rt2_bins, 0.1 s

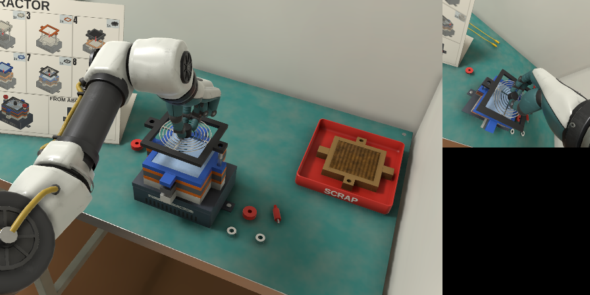R 451 -453 177, 0 0 -100, 100 0 0, 14, tips 15 31 124, 24 60 126, 6 60 125, -10 42 56, -22 42 51. Base. Camera -126 -735 733, 68 25 -69, 39 -92 6

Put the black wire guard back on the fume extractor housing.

0 128 128 126 128 128 129 254 128 128 128 128 128 128 128 128 128 128 128 128 128 128 128 128 128 128
